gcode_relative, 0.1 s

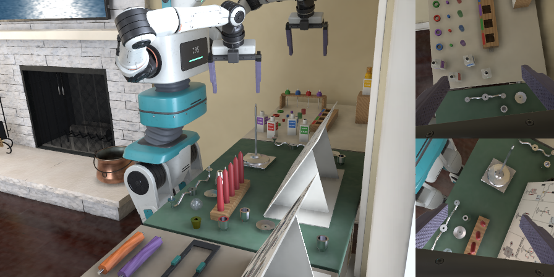R 346 -98 1132, -12 36 -92, 95 32 0, 128. L 457 401 1182, -1 39 -92, 100 3 0, 128. Base. Camera 857 -1291 1426, -44 83 -34, 89 45 -5

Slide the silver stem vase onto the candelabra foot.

T1 G91 G1 X-1.5 Y-1.0 Z-5.5
